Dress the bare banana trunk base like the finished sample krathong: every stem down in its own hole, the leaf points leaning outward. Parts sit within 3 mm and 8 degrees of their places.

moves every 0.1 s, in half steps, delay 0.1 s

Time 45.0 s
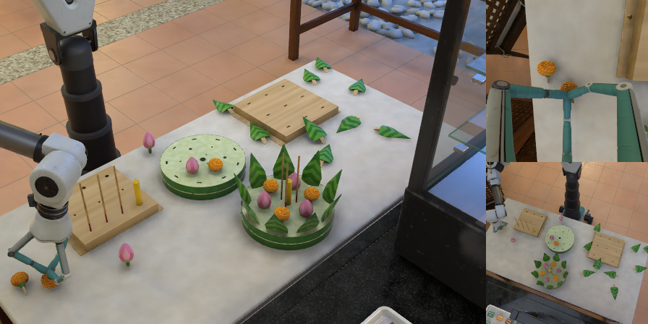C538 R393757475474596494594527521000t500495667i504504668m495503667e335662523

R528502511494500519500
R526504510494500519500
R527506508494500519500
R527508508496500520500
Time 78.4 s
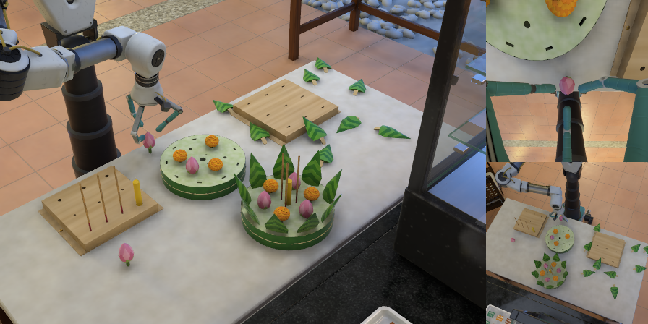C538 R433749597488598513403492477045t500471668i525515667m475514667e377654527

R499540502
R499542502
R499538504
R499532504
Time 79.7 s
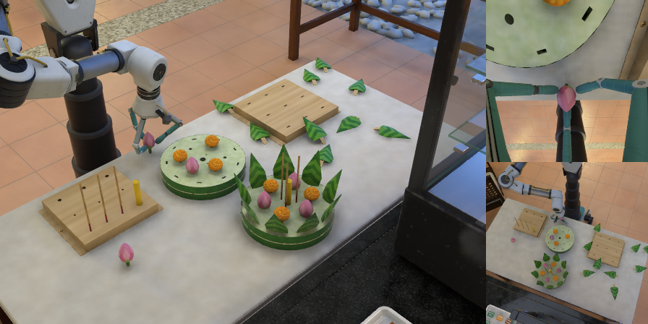C538 R433759597488598512403491478032t500478668i520512668m481511668e378660529

Rt500505500i496497500m505497500
R499500502t500502498i498499498m502498498
Rt500504497i495497497m505497496
Rt500506496i492496496m508495495
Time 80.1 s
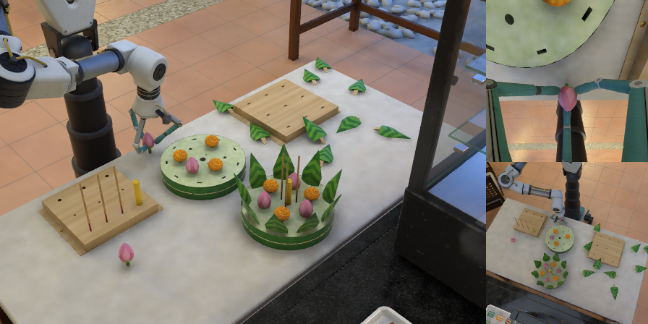C538 R433759597488598512403491478029t500480667i519511667m482510667e378660529

R501498502i492496496
R501482502
R501452502500502500500
R515432498500516500500i493496497
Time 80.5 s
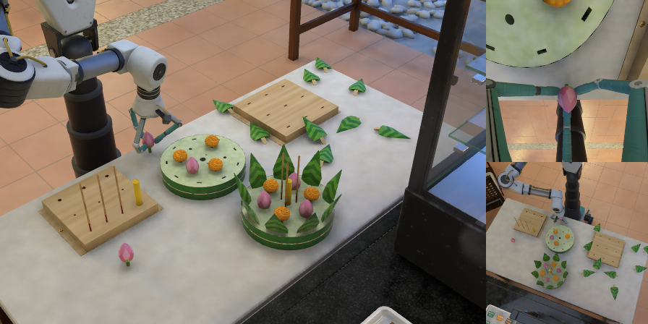C538 R433756597488599512403491478028t500480667i518511667m483510667e377659528

R536428490498540499500
R560438483496564499500
R573452479496578499500
R581462475498586499500
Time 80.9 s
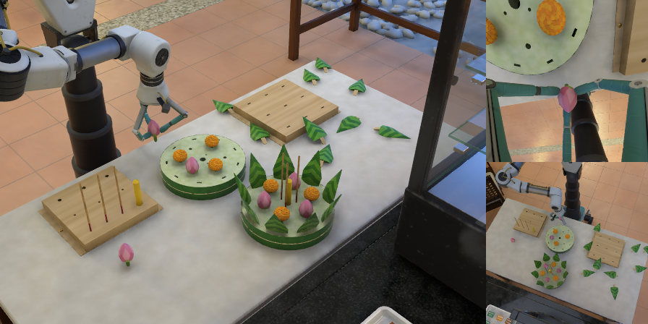C538 R442745594493599514401492510028t500480667i518511667m483510667e378654527

R585468474500586500500
R585472474502586499500
R585476474502582499500
R572496478502568499500
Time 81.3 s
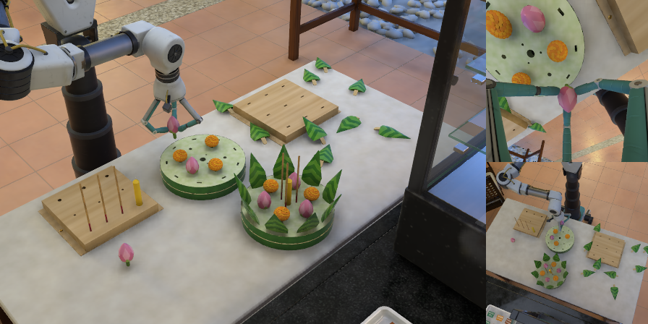C538 R457740589501599516419491558028t500480667i518511667m483510667e380655528

R550524486502544499500e512518510
R525540495500522500500
hold
hold
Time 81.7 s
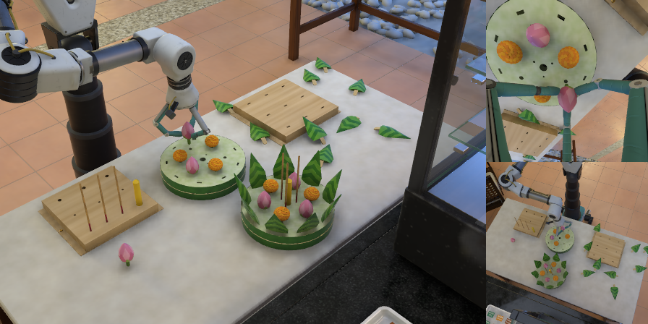C538 R464745587504599517432490573028t500480667i518511667m483510667e383658530

R499500504501502498500
hold
hold
R501498502
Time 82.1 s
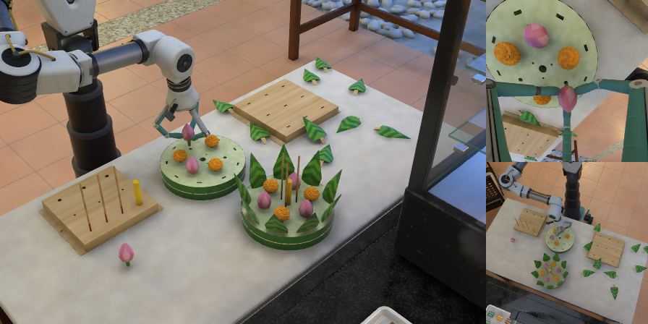C538 R464745587505598517433491573028t500480667i518511667m483510667e382658530

R503500503499498502500
R505504504502498507500
R505508504502498507500
R503510503
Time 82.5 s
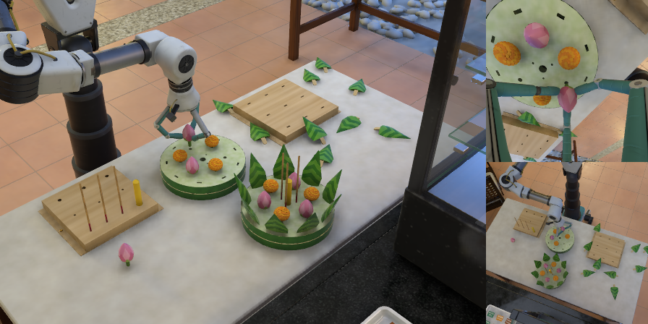C538 R464746587502598518432488573028t500480667i518511667m483510667e384658531

R501512502
R499512502
R499512502
R499512502
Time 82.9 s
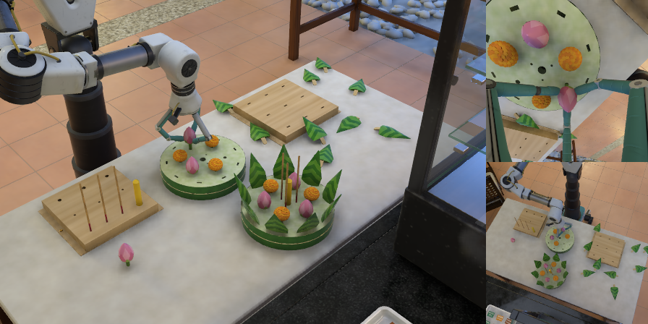C538 R465749587502598518432488573028t500480667i518511667m483510667e384660531

R499512502
R499512502
R499512502
R499512502
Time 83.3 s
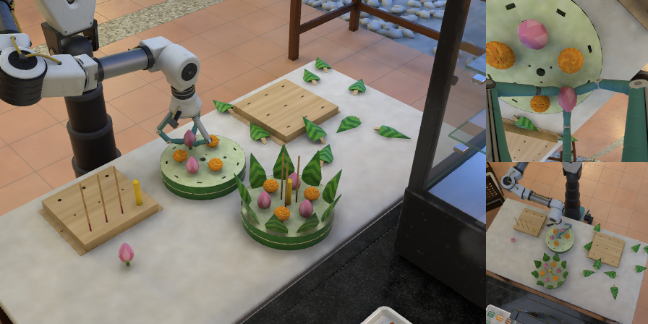C538 R464751587502598518432488573028t500480667i518511667m483510667e384661532

R499514504
R499514504
R499510504
R501504502
